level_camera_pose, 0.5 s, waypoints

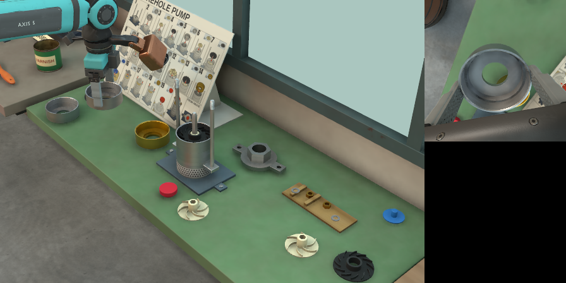R -273 827 1417, 0 100 0, 16 0 99, 90. Camera 1779, 0 57 82, 100 0 0
R432707604500600500516500599090

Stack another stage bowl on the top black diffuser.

R466673585500600500516500599082
